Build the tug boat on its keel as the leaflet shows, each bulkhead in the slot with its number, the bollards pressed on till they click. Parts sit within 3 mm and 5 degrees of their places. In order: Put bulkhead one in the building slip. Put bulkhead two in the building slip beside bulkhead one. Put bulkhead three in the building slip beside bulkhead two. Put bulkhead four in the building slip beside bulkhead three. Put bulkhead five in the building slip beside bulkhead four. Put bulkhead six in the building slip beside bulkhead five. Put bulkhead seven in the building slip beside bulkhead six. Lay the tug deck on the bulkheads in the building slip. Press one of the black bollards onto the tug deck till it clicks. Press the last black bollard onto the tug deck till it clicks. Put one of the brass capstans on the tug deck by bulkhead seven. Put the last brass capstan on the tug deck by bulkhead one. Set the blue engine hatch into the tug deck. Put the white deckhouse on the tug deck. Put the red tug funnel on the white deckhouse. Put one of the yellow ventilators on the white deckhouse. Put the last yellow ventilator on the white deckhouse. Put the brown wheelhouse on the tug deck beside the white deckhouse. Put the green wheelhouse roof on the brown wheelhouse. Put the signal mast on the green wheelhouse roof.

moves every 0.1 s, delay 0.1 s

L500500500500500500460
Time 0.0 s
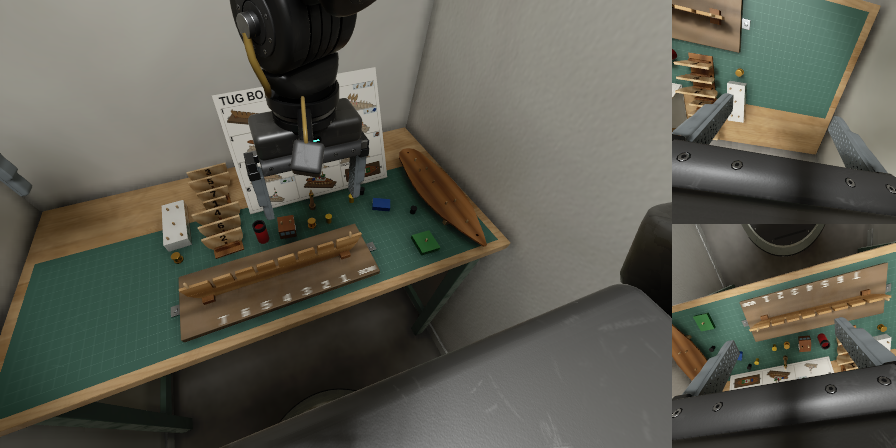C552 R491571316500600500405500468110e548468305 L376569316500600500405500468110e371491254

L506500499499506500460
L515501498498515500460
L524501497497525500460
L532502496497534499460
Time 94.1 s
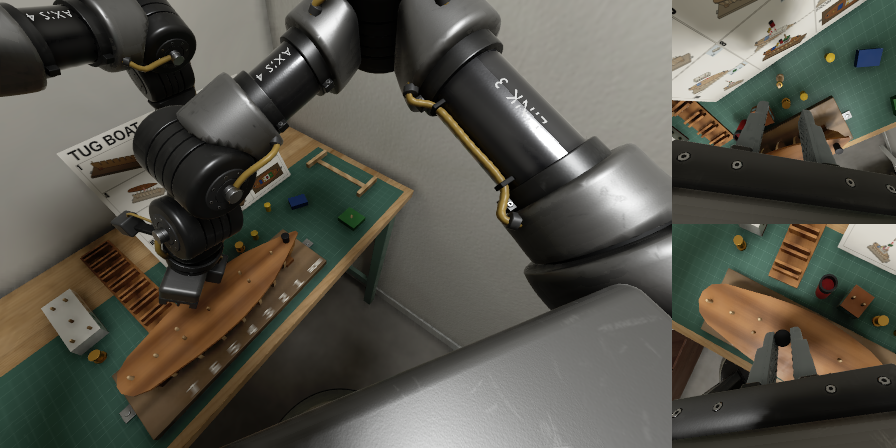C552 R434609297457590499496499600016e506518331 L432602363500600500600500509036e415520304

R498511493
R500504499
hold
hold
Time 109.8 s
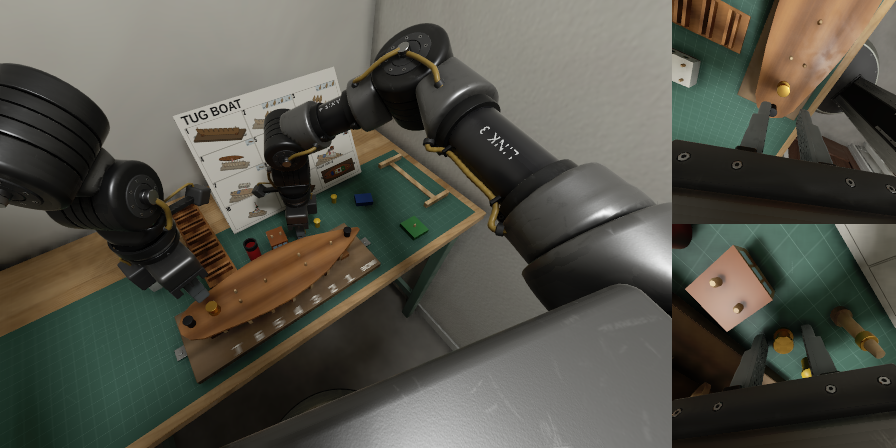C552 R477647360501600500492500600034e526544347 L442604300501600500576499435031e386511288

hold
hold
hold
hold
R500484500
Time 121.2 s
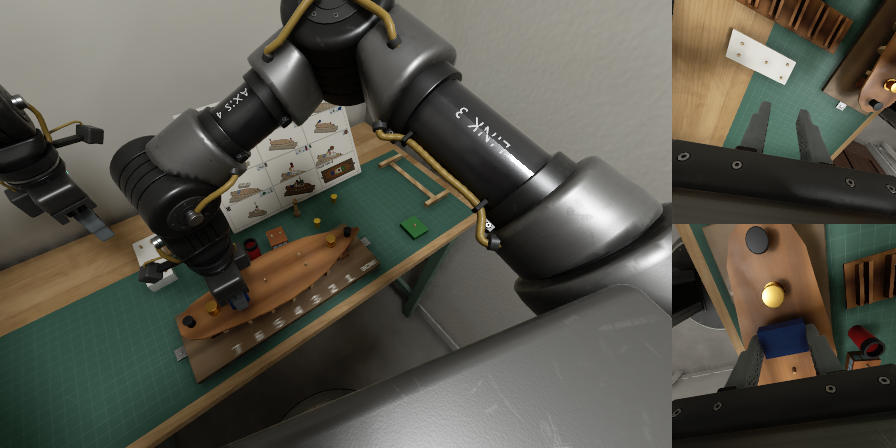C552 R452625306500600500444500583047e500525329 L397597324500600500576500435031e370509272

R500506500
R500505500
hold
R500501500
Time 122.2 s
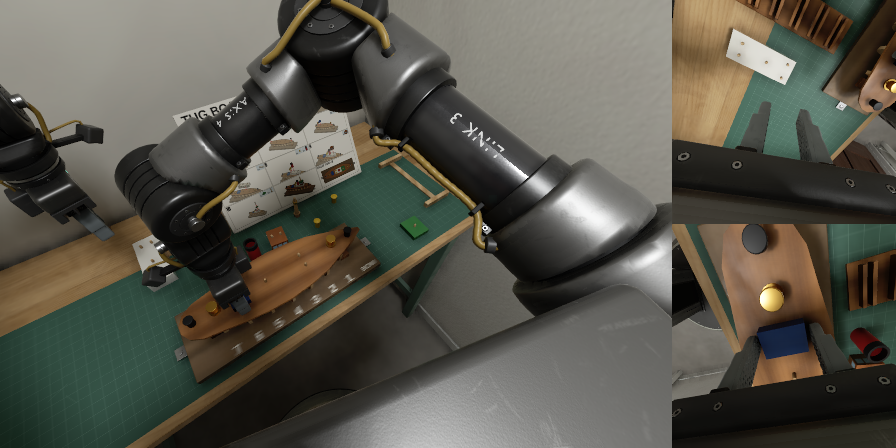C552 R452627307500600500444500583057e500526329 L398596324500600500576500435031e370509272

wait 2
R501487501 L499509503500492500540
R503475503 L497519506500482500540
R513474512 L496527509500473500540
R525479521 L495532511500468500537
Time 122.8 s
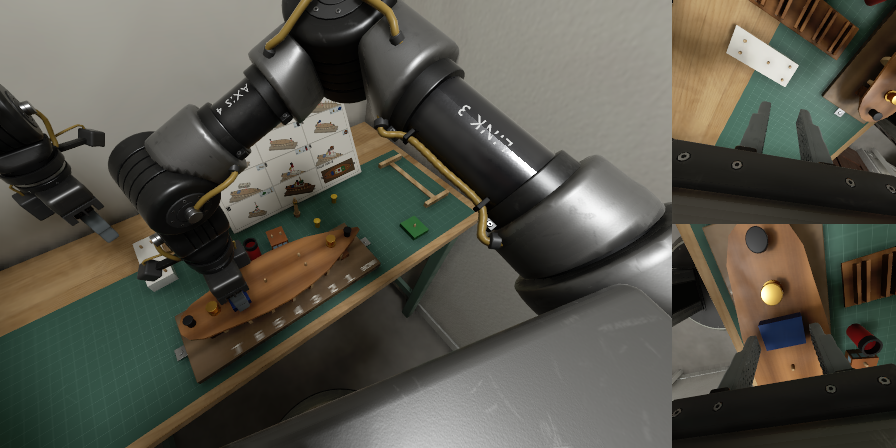C552 R453620308499600500444500583057e504520331 L397602326501600500586500449045e369514275

R536482532 L495536512500465500500
R542485538 L495536513500465500500
R545486540499500499500 L494536512500464500500e501527512
R545486539 L494536511501464500500e502526511
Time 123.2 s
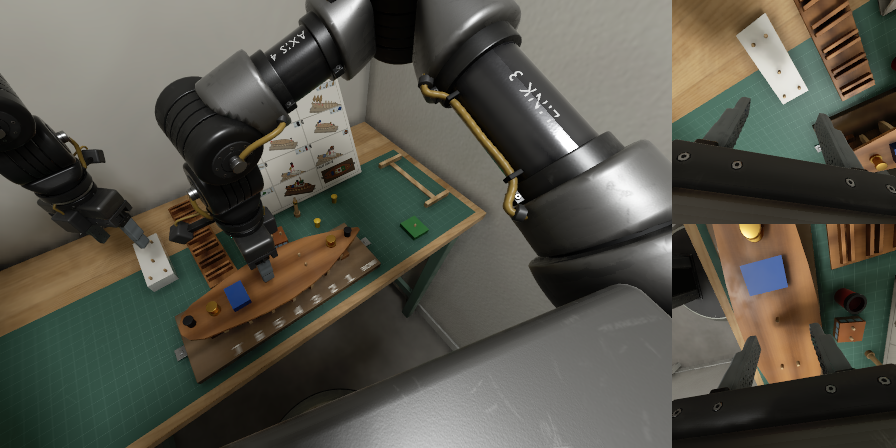C552 R468613321499600500444500583057e524514339 L394617331501600500600499498075e369526280

R545486539 L493535511501465501500
R545486539 L494533511500466501500
R544486539e548487504 L496527510500472500500
R545486540 L497521507501480500500
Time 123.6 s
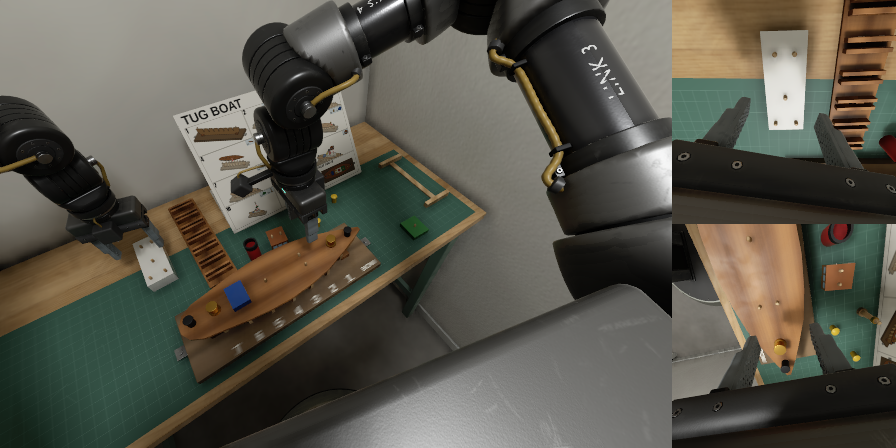C552 R487607338500600499444501583057e546510343 L392631336500600500588500547075e371537285

R545485540 L498511503501489500500
R545486539 L499503500
R544486538
R542487537501500499500
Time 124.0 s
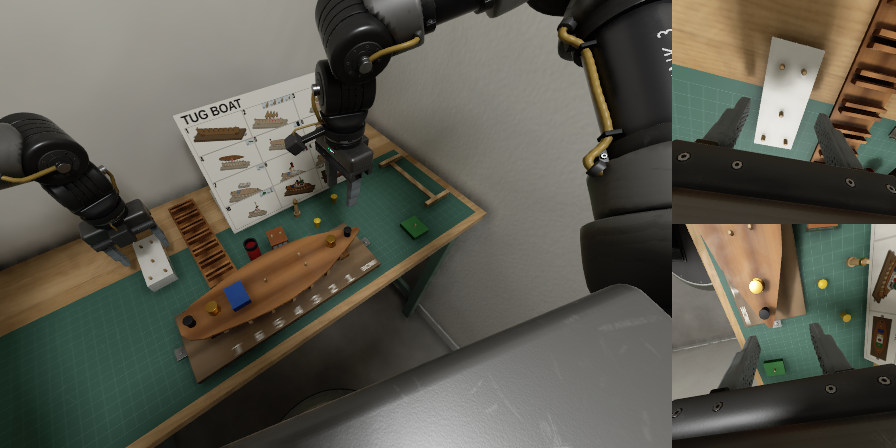C552 R507601355500600499444501583057e565507343 L391636337500600500581500559075e371540285

R534489530
R524492522
R513495512
hold
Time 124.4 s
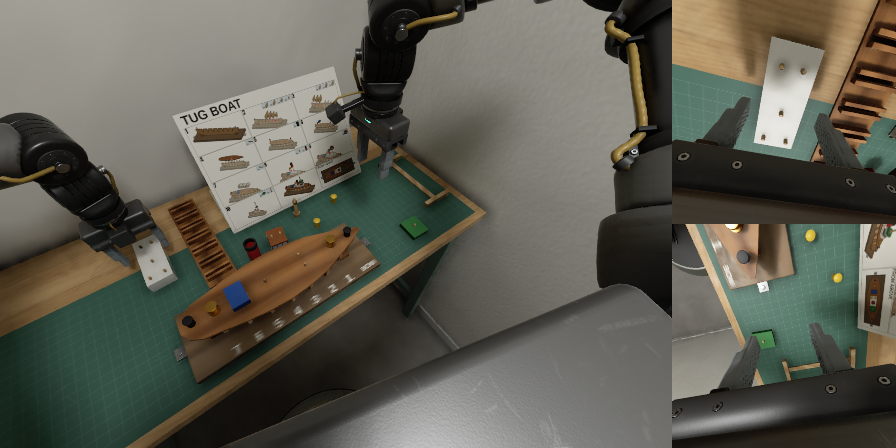C552 R520596366500600499444500583057e573506341 L391636337500600500581500559075e371540285

hold
hold
L500506500
L500513500
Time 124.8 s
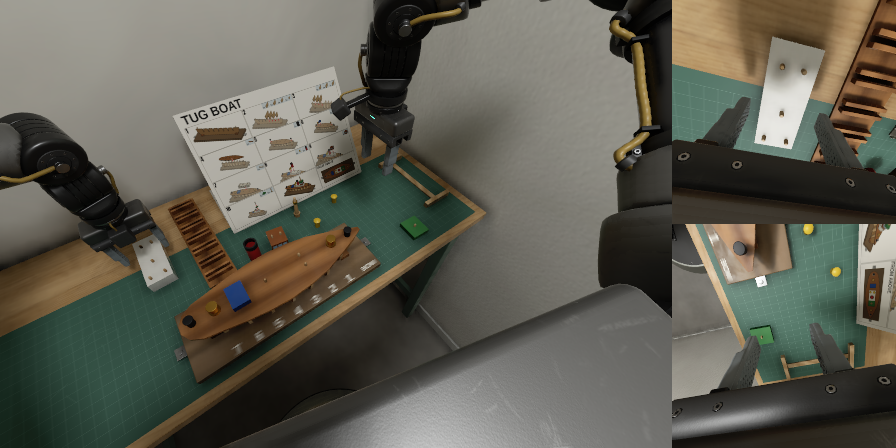C552 R520596367500600500444500583057e573506341 L391636337500600501581499559075e371541285

L500520500
L500522500
L500518499
L500511499
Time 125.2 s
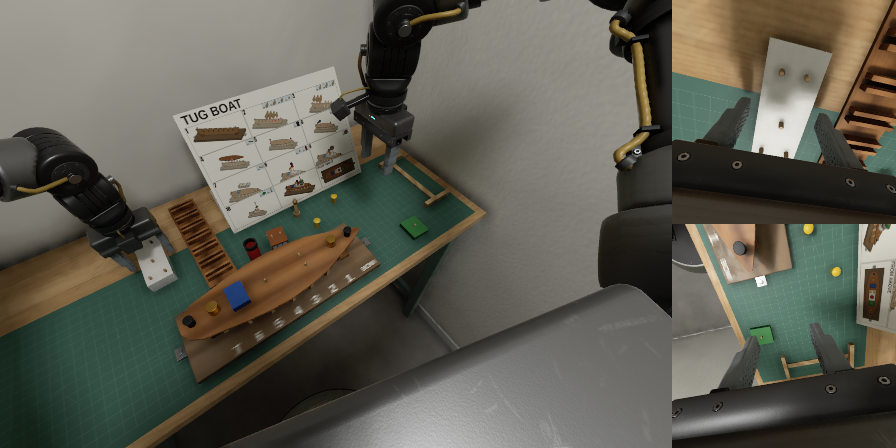C552 R520596366500600500444500583057e573506341 L391644337500600500581500559075e372546286

L500505500
hold
hold
L500500500500500500469
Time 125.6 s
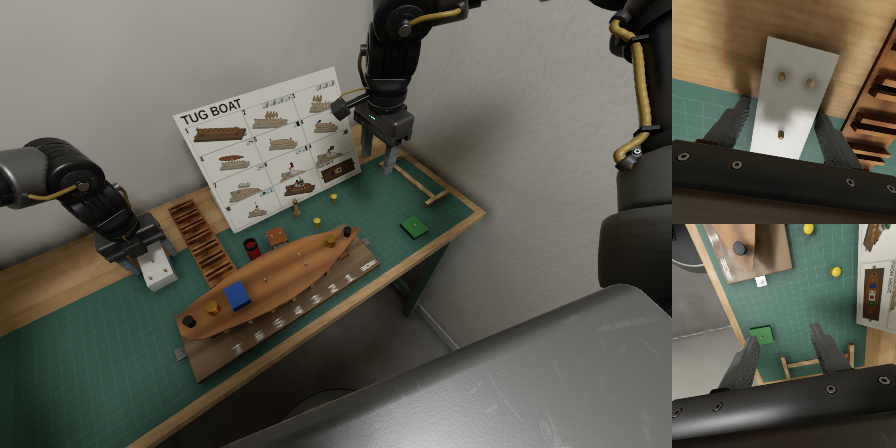C552 R520596366500600500444500583057e573506341 L391646337500600500581500559075e372547286

hold
hold
hold
hold
hold
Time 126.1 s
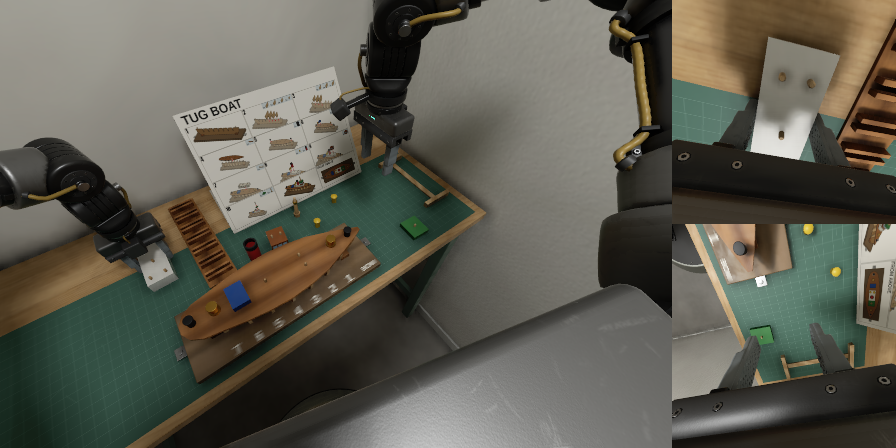C552 R520596367500600500444500583057e573506341 L391646337500600500581500559056e372547286

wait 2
L501485500
L503470499500501500500
L514462498500507500500
L529464495500516500500
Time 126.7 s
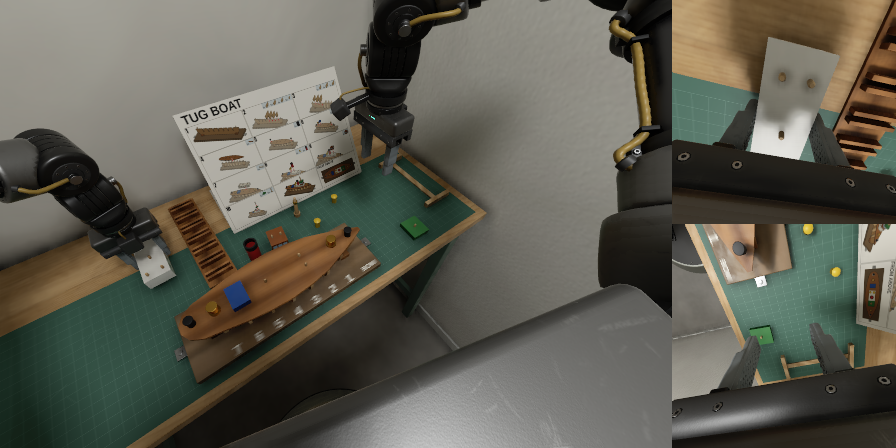C552 R520596366501600500444501583057e573506341 L392638337500600501582499558056e371541285

L545471492500525500500e513476508
L557478490500531500500e520478513
L563482489500534500500e526481517
L564483489499535500500e531483519
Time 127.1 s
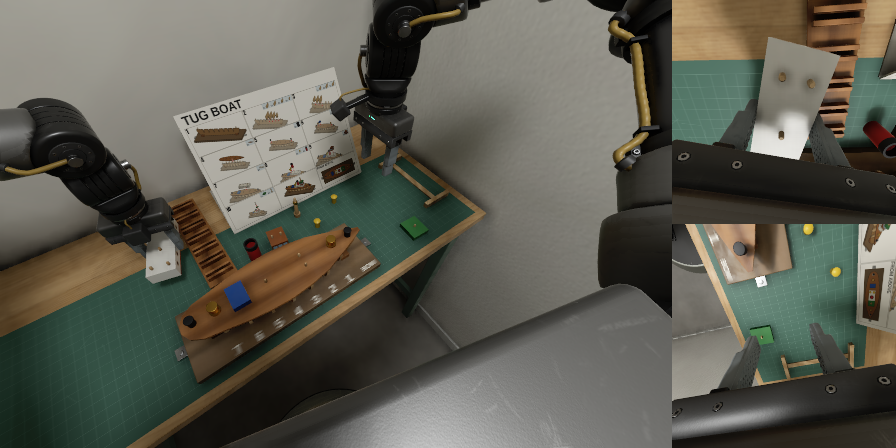C552 R520597367501600500444500583057e573506341 L412627333500600501597500523056e379531290

L563483489499535500500e534484519
L563483488500535500500e536484518
L562483489500534499500e539484517
L562483489499534500500
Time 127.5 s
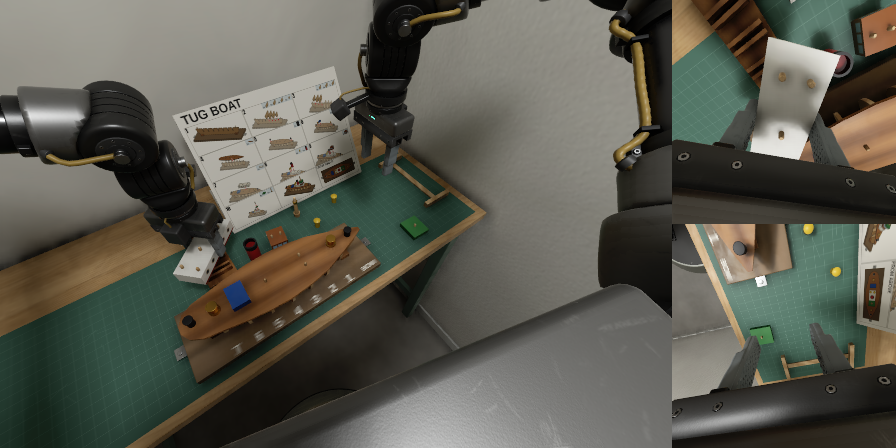C552 R520596366501600500444501583057e573506341 L439620328500600501596500471056e394524298

L563483489499534500500
L561485490500533500500
L553494490500529499500
L543505492500524499500
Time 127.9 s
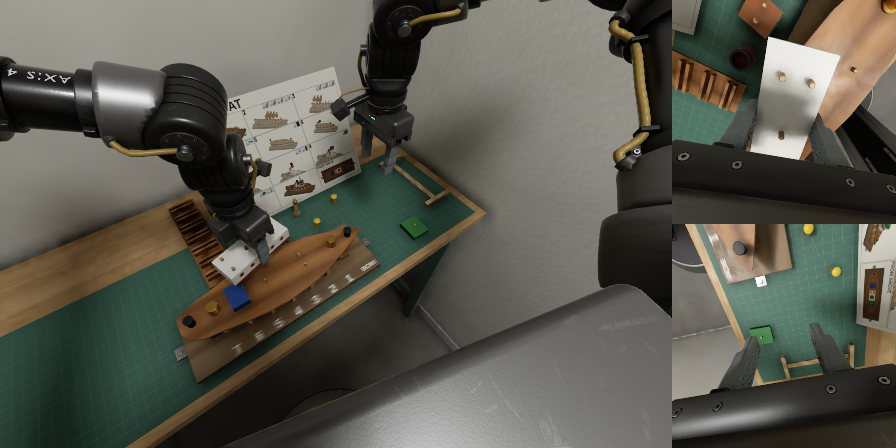C552 R520596366500600500444500583057e572506341 L464614324500600500571500429056e414519303

L525518495500514499500
L510525498500506500500
L502518500
hold
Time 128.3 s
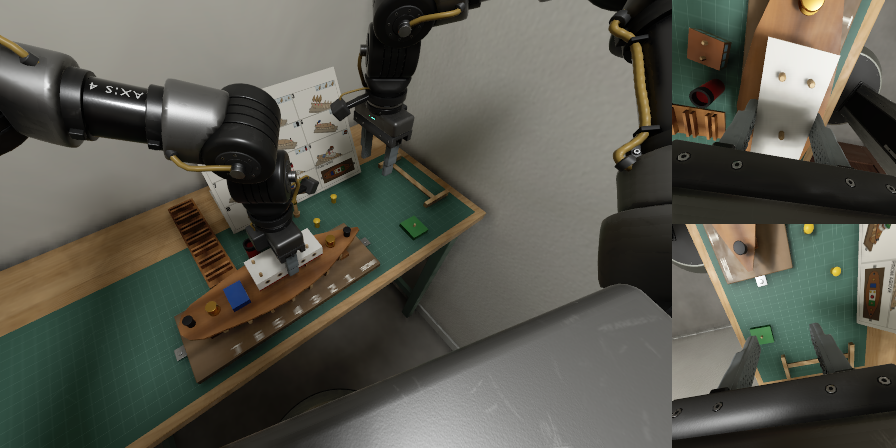C552 R520596366500600500444500583057e573506341 L474621322500600499556499417056e421525306

hold
L500499499
hold
hold
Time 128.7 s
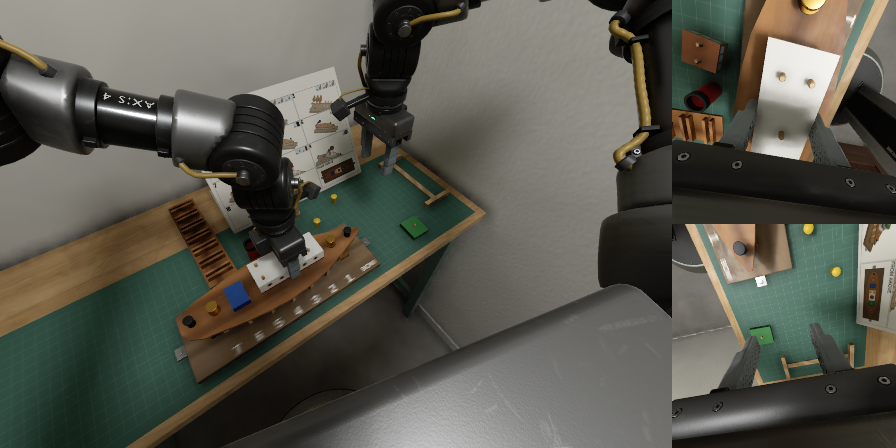C552 R520596367500600500444500583057e573506341 L474622322500600500556500417056e421525306

hold
L499500499
L499502498
L500503498
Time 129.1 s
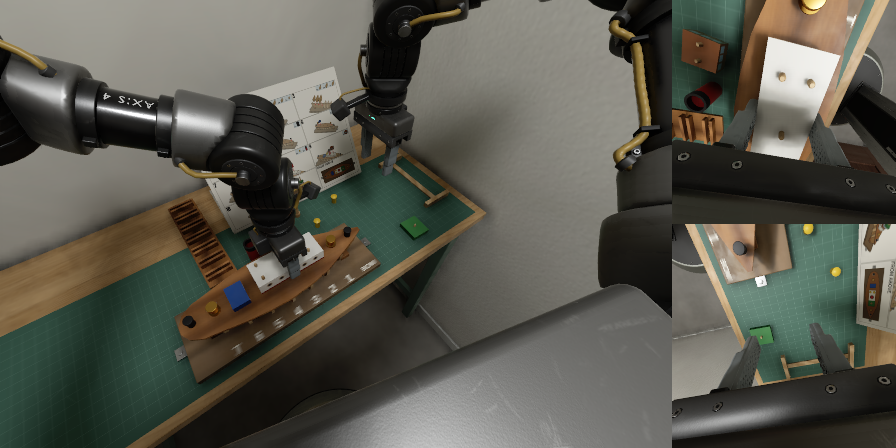C552 R520596366500600500444500583057e573506341 L474622322500600500556500417056e421525306

L500504499
L500504500
L500504500
L500504500
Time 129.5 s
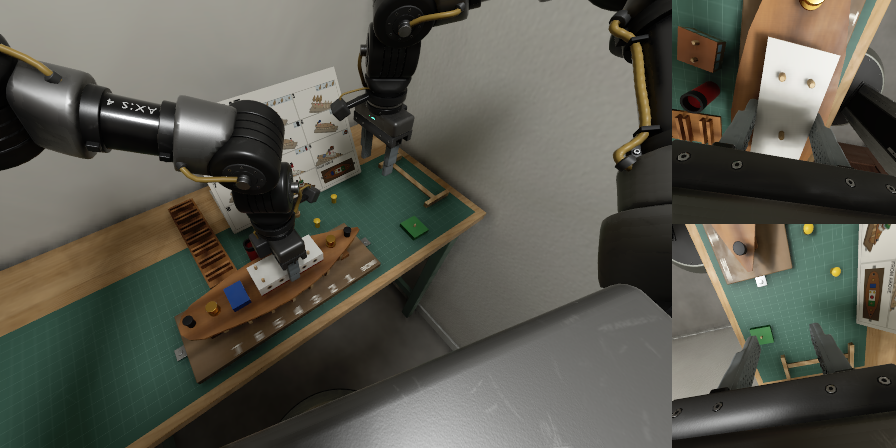C552 R520596366500600500444500583057e573506341 L474624321500600500556500417056e421527307

L500504500
L500504500
L500503500
hold
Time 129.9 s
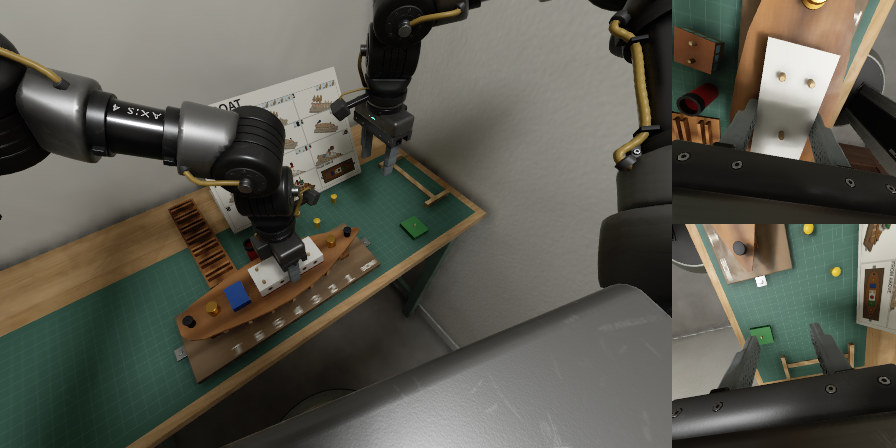C552 R520596367500600500444500583057e573506341 L474625322500600500556500417056e421528307

hold
L500501500500500500510
hold
hold
L500500499
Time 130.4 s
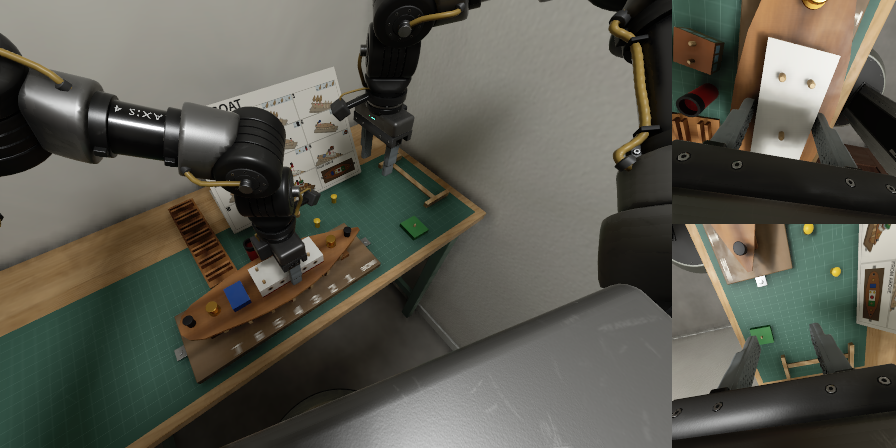C552 R520596366500600500444500583057e573506341 L474626321500600500556500417066e421528307

hold
hold
hold
hold
L500484500
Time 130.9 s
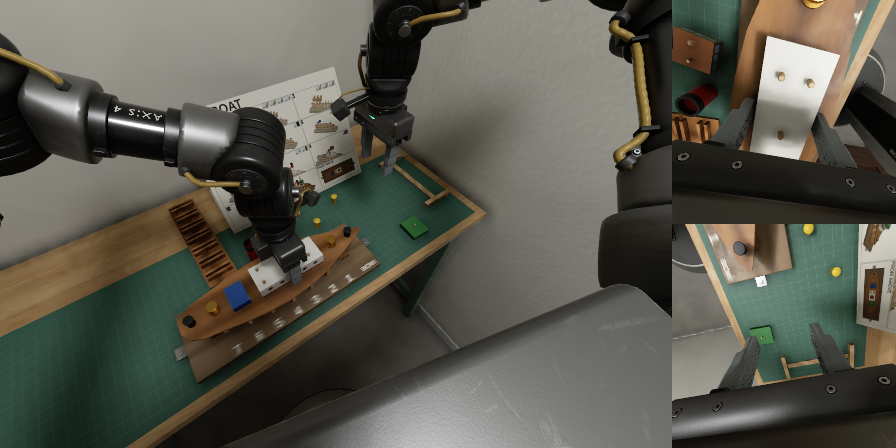C552 R520596367500600500444500583057e573506341 L474626321500600500556500417066e421528307

L498470501500499500483
R500500499 L489469508500497500500
L478479517500493500500
L464495529500489500500
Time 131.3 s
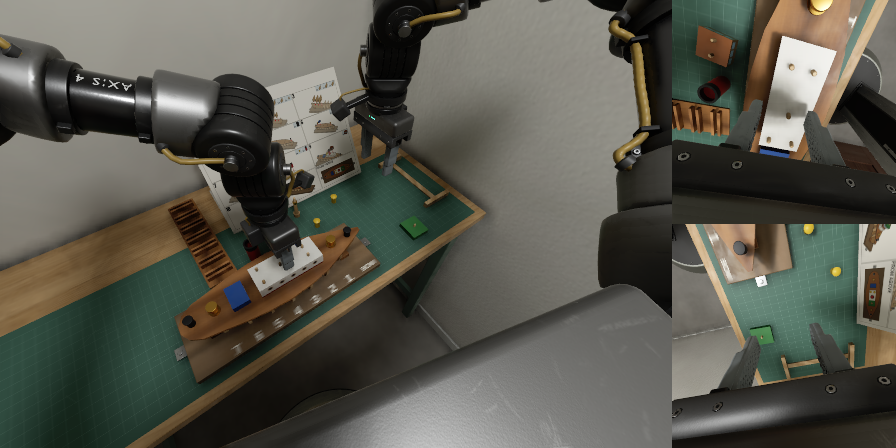C552 R520596367500600500444500583057e572506341 L469614325500600500561500420049e417520304

L454509537500486500500
L456520536500487500500
L463526530500489500500
L478530518501493500500
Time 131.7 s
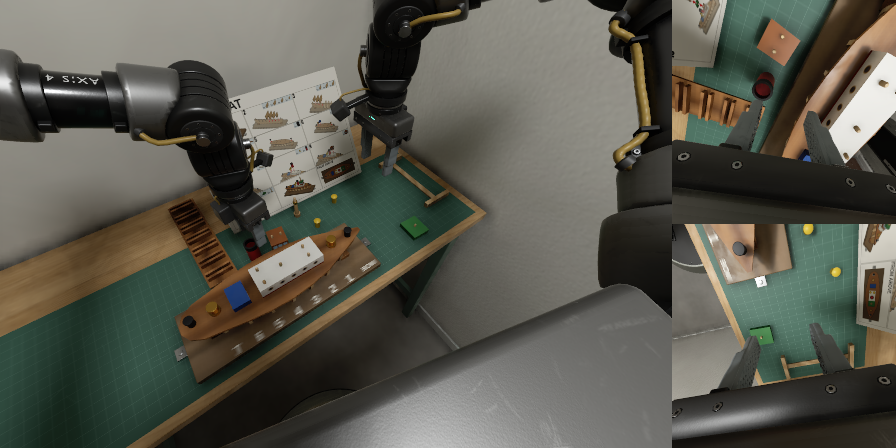C552 R520597366501600500444500583057e573506341 L452621339501600499574499433049e408527304

L491531508
L498520502
L500508500
hold
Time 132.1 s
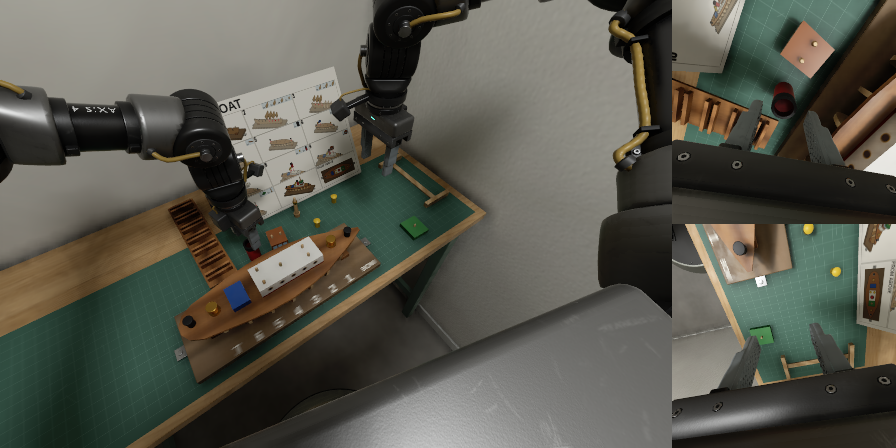C552 R520597366500600500444500583057e573506341 L449630342501600500576500435049e408533305

hold
L500506499
L500513500
L500521500
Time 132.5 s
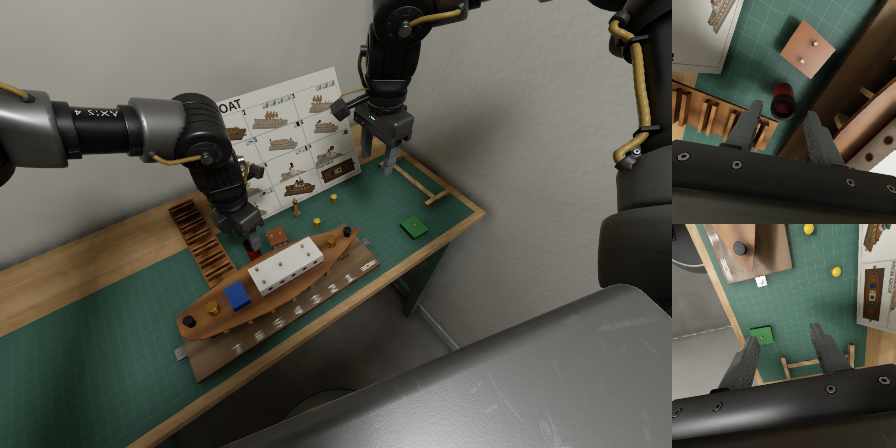C552 R520597366500600500444500583057e573506341 L449633342501600500576500435049e408535305

L500524500
L500520499
L500511500
L500505500
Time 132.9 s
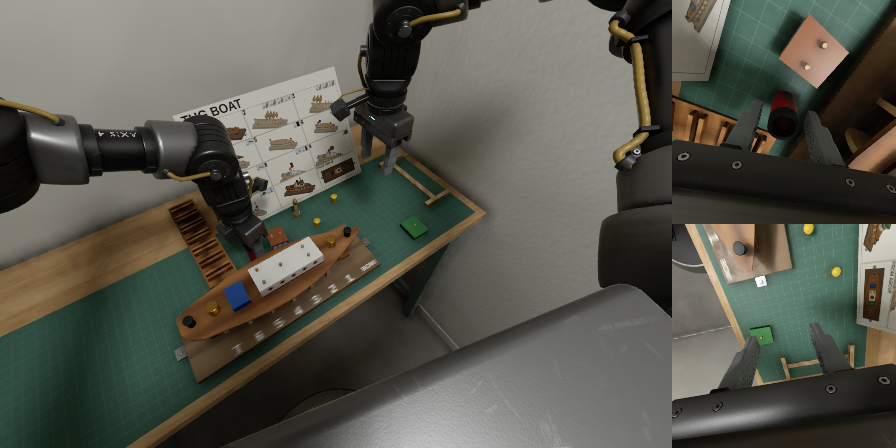C552 R520597366500600500444500583057e573506341 L449641341501600500576500435049e408541306

hold
hold
L500499499500500500471
hold
L499500500
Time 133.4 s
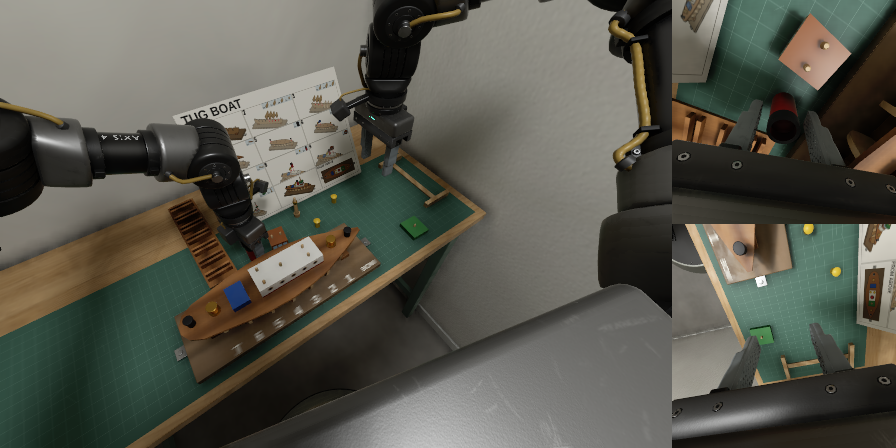C552 R520597366500600500444500583057e573506341 L449641341501600500576500435047e408541306

hold
hold
hold
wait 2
L500486500e501488499
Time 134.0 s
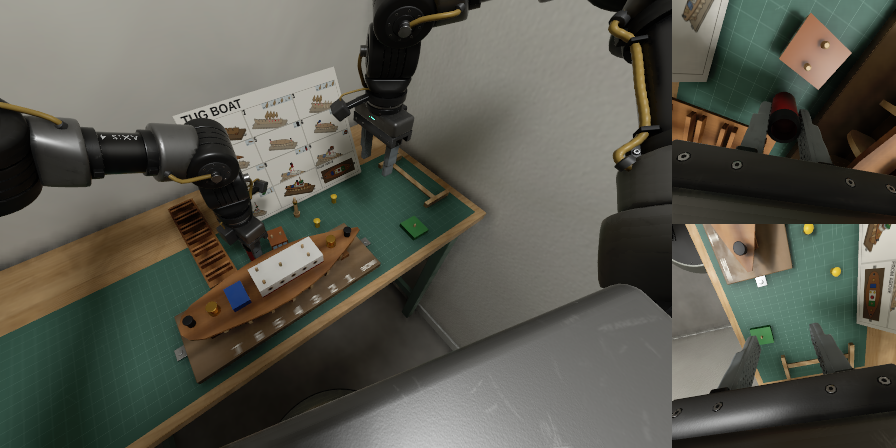C552 R520597366500600500444500583057e573506341 L449641342501600500576500435030e408541306

L500471499e497475496
L501458499
L504453496500502500500
L510451491500506500500
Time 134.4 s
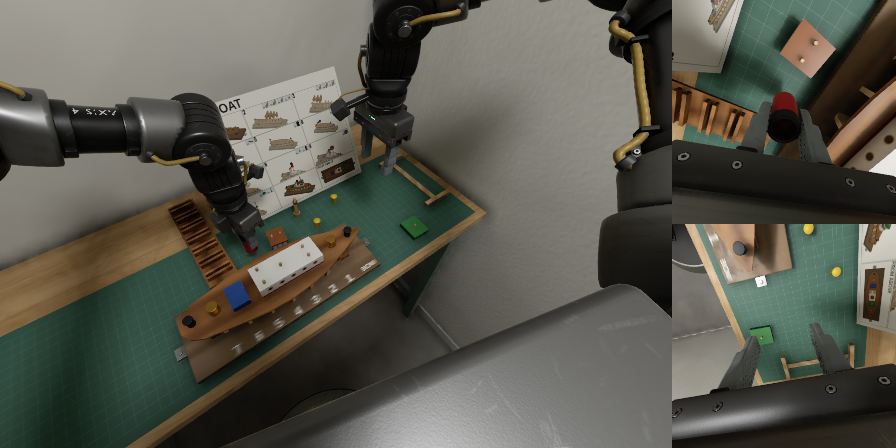C552 R520596366500600500444500583057e573506341 L450625341501600501575500434030e407529304

L517456483500512500500
L528464473499519500500
L536473465499524500500
L538481463500525500500
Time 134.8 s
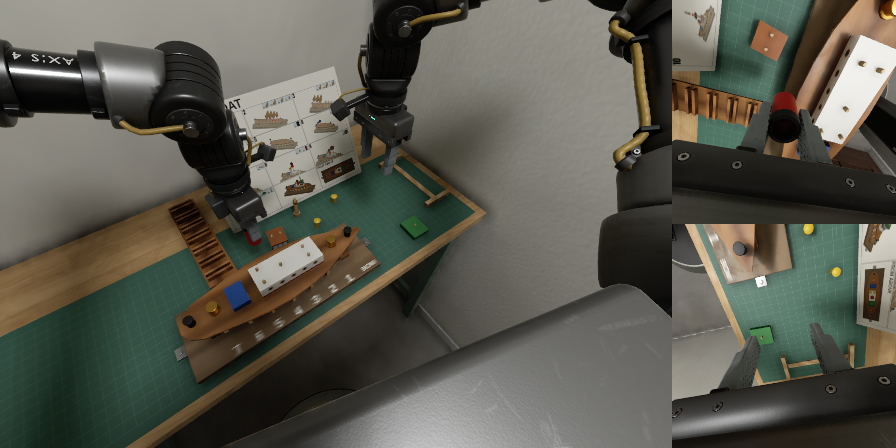C552 R520596366501600500444501583057e573506341 L460609330501600501556500417030e411517301

L535487466500524500500
L524500477499516500500
L513510488499508499500
L504511496499503499500
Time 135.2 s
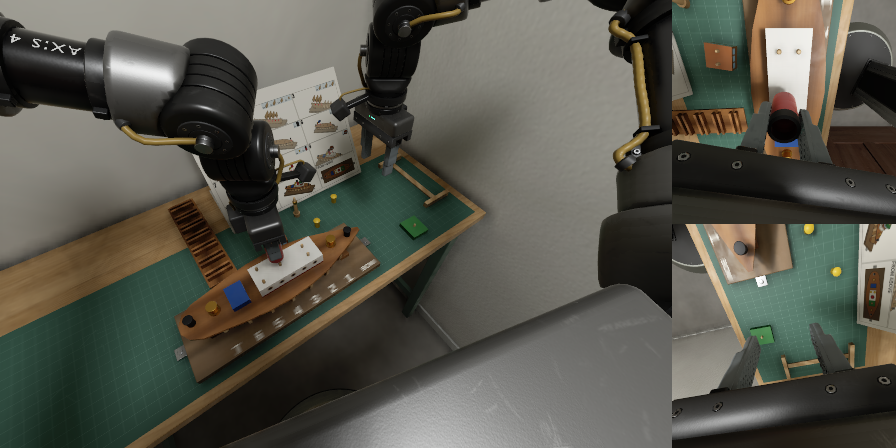C552 R520596367500600500444500583057e572506341 L471608320501600500534500406030e416514302

hold
hold
hold
hold
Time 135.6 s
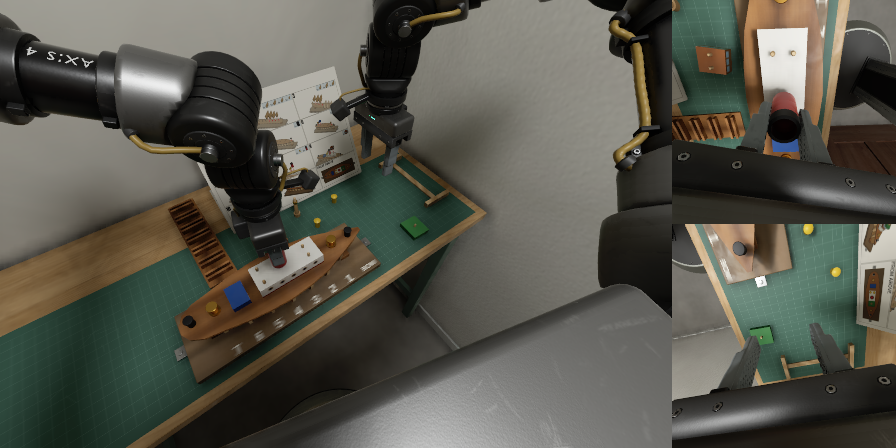C552 R520596366500600500444500583057e573506341 L471609320501600500534500406030e417515302

hold
L500501500
L500502500
L501503499
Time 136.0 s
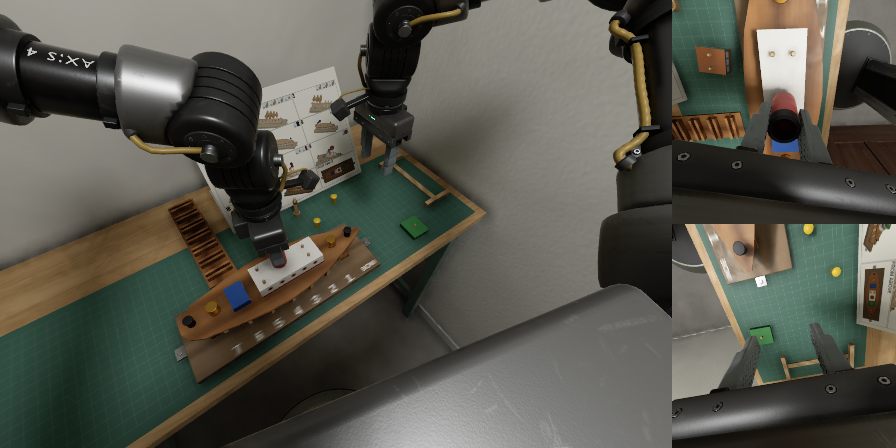C552 R520596366500600500444500583057e573506341 L471610320501600500534500406030e417516302

L501504499
L500505500
L500505500
L500505500
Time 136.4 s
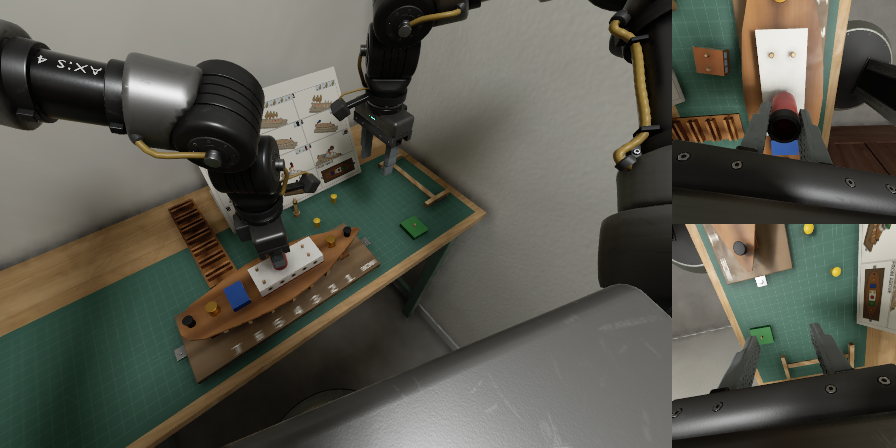C552 R520596366500600500444500583057e573506341 L471612320501600500534500406030e417517303

L500505500
L500504500
hold
hold
L500501499500500500510
